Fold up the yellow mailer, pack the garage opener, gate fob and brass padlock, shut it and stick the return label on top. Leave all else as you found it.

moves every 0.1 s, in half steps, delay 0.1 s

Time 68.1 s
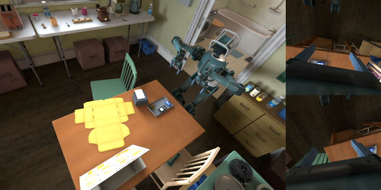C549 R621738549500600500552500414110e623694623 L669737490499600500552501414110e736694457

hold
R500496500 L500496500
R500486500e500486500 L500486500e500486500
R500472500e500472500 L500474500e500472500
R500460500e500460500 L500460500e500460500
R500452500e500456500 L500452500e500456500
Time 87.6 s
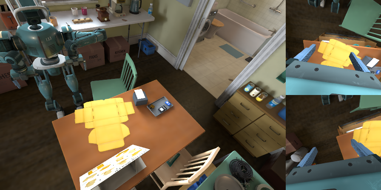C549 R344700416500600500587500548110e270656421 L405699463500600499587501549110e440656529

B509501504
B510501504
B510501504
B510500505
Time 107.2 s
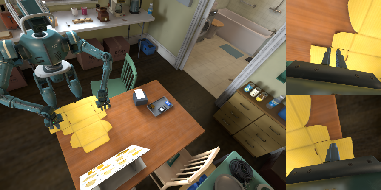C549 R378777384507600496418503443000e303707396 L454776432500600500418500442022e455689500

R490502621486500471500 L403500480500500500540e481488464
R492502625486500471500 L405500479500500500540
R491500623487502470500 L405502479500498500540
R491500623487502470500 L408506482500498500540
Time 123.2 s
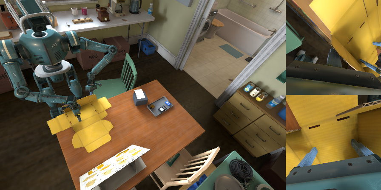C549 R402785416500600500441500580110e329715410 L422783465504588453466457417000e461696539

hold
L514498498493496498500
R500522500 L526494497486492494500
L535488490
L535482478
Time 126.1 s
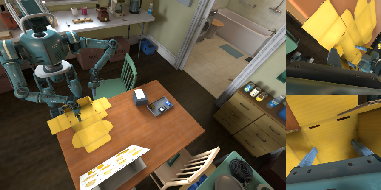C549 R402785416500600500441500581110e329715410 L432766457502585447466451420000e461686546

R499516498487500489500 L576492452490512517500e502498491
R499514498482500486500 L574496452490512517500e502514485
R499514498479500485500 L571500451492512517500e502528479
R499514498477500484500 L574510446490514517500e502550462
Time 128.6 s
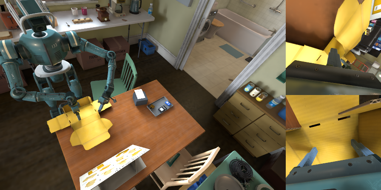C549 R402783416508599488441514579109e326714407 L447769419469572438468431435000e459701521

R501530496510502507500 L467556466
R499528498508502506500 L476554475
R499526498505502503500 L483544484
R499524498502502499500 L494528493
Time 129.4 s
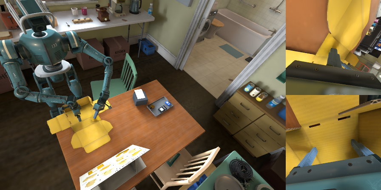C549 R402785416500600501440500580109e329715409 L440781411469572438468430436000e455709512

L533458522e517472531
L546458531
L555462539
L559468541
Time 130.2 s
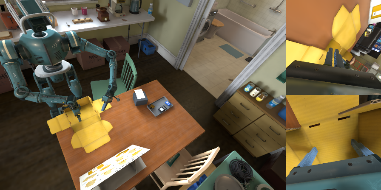C549 R402785416500600500440500580109e329715409 L456767423470574439471432433012e460700525

L509474495526470503540e506450476
L509472495525472501540e503456472
L507474496525472501540e500460477
L507472496525470501540e499462473
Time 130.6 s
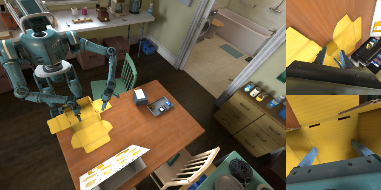C549 R402785416500600500440500580109e329715409 L458761423481583448487445418048e461690521

L505474496526470503540e496466472
L501480496526470503540e495470468
L498490494525470501535e491476461
L491504496525472501500e489478460
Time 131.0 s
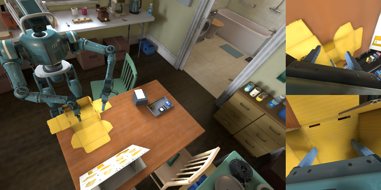C549 R402785416500600500440500580109e329715409 L458754422490591460506460408084e460683515

L486510496523472502500
L482512495524470504500
L482512495526470503500
L482512495525472501500
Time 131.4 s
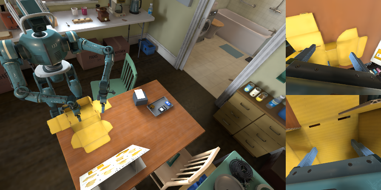C549 R402785416500600500440500580109e329715409 L455755422495597475526477406110e458680506

L482512495525472501500
L482512495524470504500
L480514495524472504500
L482522497523474502500
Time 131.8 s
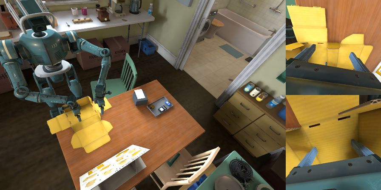C549 R402785416500600500440500580109e329715409 L451757421497600492546494412110e453679496

L482532497519478501500
L489552499513486501500
L494568500506492500500e484530480
L498566501
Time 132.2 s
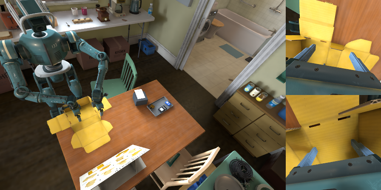C549 R402785416500600501440500580109e329715409 L448764421496600505560506420110e449683488

L500550500
L500528500
hold
hold
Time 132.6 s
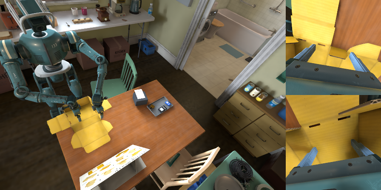C549 R402785416500600500440500580109e329715410 L447774421496600506561507421110e447689486

hold
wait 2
L503504497
hold
hold
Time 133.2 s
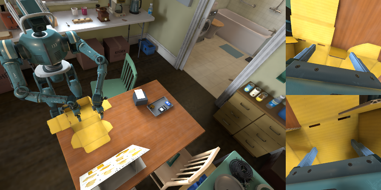C549 R402785416500600500440500580109e329715410 L447774421497600505561506421110e447689486

hold
L494502508503502503500
L488498518505504505500
L484484523508504506500
L480470526510502507500
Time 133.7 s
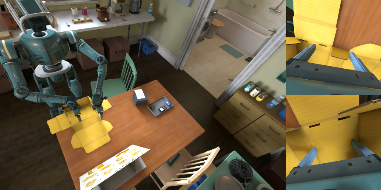C549 R402785416500600501440500580109e329715410 L446774423495600507560508420110e447688487

L474466532515500510500
L472472539516500512500
L467482545513502511500e513482515
L466492549510502507500e512482520
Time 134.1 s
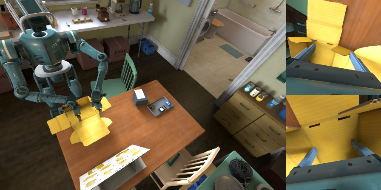C549 R402785416500600500439500579110e329715410 L442766428490599513559516421110e450684490

L464504550510500506500
L466514549
L470524548
L473528543
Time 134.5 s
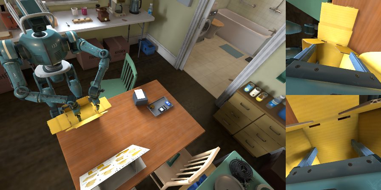C549 R402785416500600501439500579110e329715409 L436763436489598515558518421110e453680495

L483530530504500501500
L494528514499500498500
L500528508497500497500
L502526506498500499492
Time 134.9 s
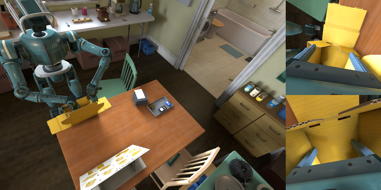C549 R402785416500600501439500579110e329715410 L432765441492599511559514420109e455679500

L504524501502500499500
L506520498504500501487
L507520496
L507518496505500503490
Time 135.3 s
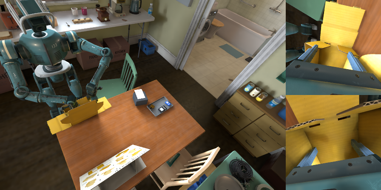C549 R402785416500600501439500579110e329715409 L432766440494600508559510420092e455680500

L509520493502500501500
L509518493500500500491e495500491
Re501506502 L509520493498500499500e496500495
L509520493497500497494
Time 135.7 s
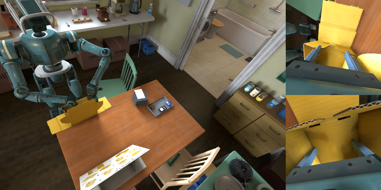C549 R402785416500600501439500579110e329715409 L433767439495600507559508419072e455680499

L509522493495500495500
L509522495492500494500
hold
L504522501502498499500
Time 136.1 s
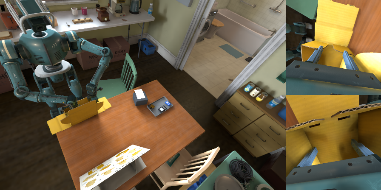C549 R402785416500600501439500579110e329714409 L435767437499600500559500419065e455679500

hold
L503522503504500501500
hold
L503522503502500501479
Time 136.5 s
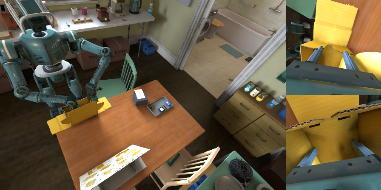C549 R402785416500600501439500579110e329714409 L435767437501600499559499419065e455678500

L504522501499498498500
L504522501495498495500
L506520498489498491500
L504520501487498489500
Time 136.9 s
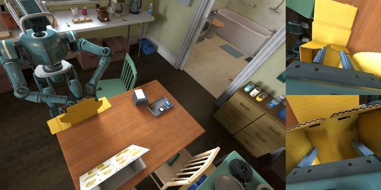C549 R402785416500600501439500579110e329714409 L435768436503600496559495420044e455679501

L504520501487496489500
L502520501492496492500
L501520502497498497500
L501520504
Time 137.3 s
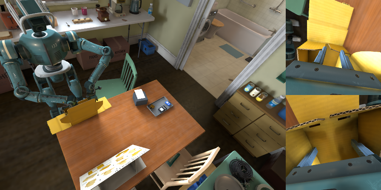C549 R402785416500600501439500579110e329714409 L436769436512598485560481422044e456678503

hold
hold
L499520504503500503495
hold
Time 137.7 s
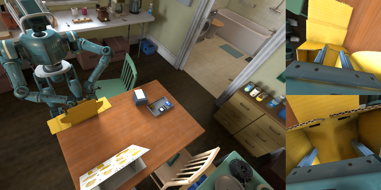C549 R402785416500600501439500579110e329714409 L436769436512598484560480422043e456678503

L501518504502500501500
R497518497498504501460
R495498495498504501460
R486474494500502500460 L501518504502502501500
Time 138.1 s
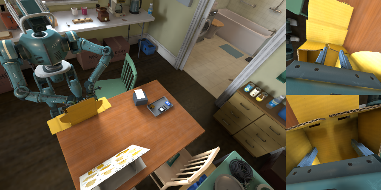C549 R402785416500600500439500580104e329714409 L436769436512598484560479423038e456678503

R467446486499498498460
R443428483497492497460
R439418484490478494461
R452414491485462492500
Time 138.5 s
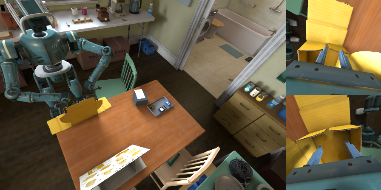C549 R393774413502600498436502577067e321711403 L436769436512598483559479422038e457678504

R465434493480448495500 L499518504502500501500
R473462493479440498500e471462479
R479484491478436502500e479468485
R481492493478434504500
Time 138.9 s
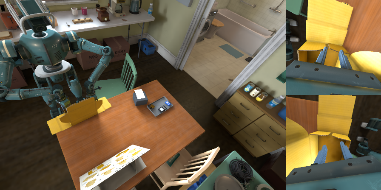C549 R386762412509599486413514547042e311702396 L436769436513598483559479422038e457678504

R482496495478434504500
R483496492478436502500
R485498492478436502500
R488500493478436504500
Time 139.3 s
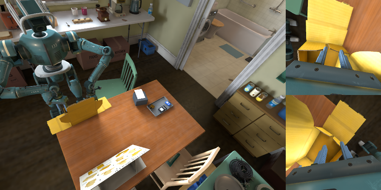C549 R382760411516596476401516499042e306698394 L436769436513598483559479422038e457678504

R496510493480436510500
R503522489479438512500
R510532485481446514500
R512542484486456510500
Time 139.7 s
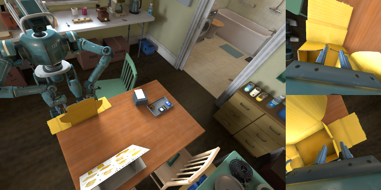C549 R381763409523593470412506454042e303695393 L436769436513598483559479422038e457678504

R515554481491474507500e514510504
R517566479497490503484
R519564478
R515554481
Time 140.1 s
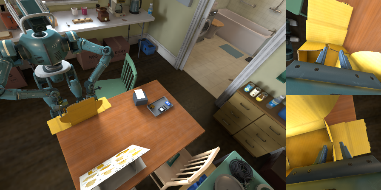C549 R385774405523592469420500439035e306697394 L436769436513598483559479422038e457678504

R514544484
R513536488500500500486
R513520494
R511508501
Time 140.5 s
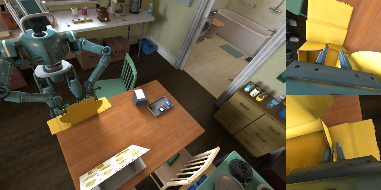C549 R387783402523592469420500440013e309702396 L436769436513598483559479422038e457678504

R507502504
R505504505
R505508503
R502514499
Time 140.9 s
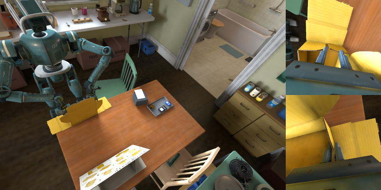C549 R389783403523592469420500440012e311703396 L436769436513598483559479422038e457678504

R502518499
R502520499500500500488
R500522500
hold
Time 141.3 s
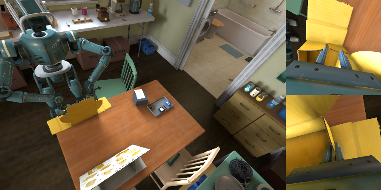C549 R389784403524592468420500440010e311704397 L436769436513598483559478422038e457678503

hold
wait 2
R502522499 L502496506502502501462
L502478514500508500500
L507472533490524494500e520494563
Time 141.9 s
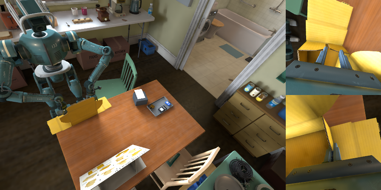C549 R389784403524592468420500439002e311704397 L436769437513598483559479422033e457678504

L512480557482540488500e526506599
L514490571477552486500e527522634
L514494573475556484500e516528647
L529508575475554484500e501534658
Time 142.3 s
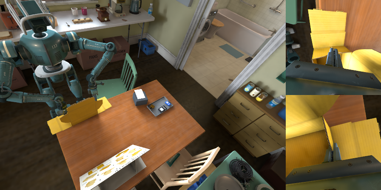C549 R389784403524592468420500439002e311704396 L437764447514594469535466413000e461679523

Re503514503 L543526577475550484500e481540661
L558542579477548486500e465534649
L565546577480544487500e460516623
L557540561485534490500e468506580
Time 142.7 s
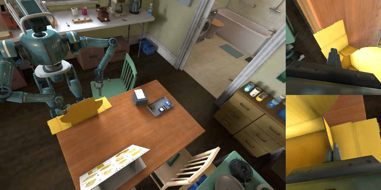C549 R389784403524592468420500440002e311704397 L445768464508585448497448414000e458686555

L539530541488526493500
L529526529490522494500
L527526530492520494500
L524524525492518494500
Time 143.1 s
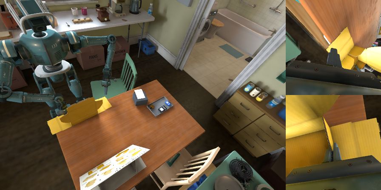C549 R389784403524592468420500439002e311704397 L454775474501579439477441423000e453687568

L514526513495514495500
L507528504495510497500
L502528499497510497500
Re504510505 L502528499497508497500e506512486
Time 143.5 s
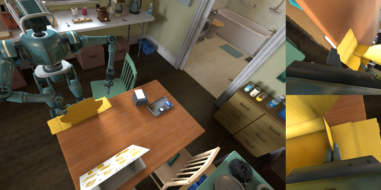C549 R389784403524592468420500439002e311704397 L457780478498576435467438429000e453687568

Re503510503 L502530499498508499500e502518491
L503528497496508499500e498524494
L499528496498508499500e497526497
L496528495498506499500e493532504
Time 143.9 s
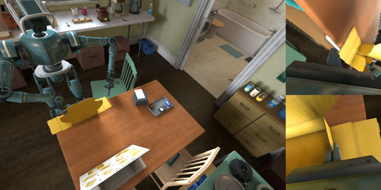C549 R389784403524592468420500439002e311704396 L458785478496574433462437432000e454690565

L496526493498504499500e493532504
L496526493498504499500e491536505
L498518494e491526507
hold
